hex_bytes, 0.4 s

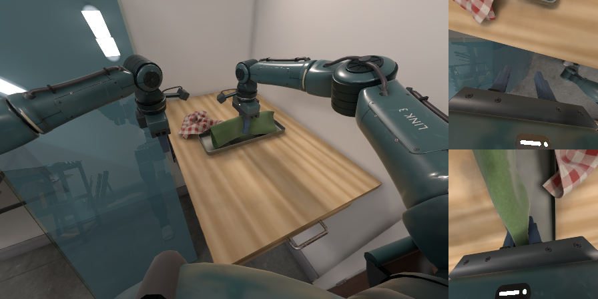R 74 386 549, 1 100 0, -42 0 91, 17. L -184 335 410, -6 99 12, 41 13 -90, 49. Base. Head -16 42. Camera 1250, 0 67 74, 100 0 0

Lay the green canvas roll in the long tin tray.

7F884782F800800800DE28008008008008008008D8800800800800800
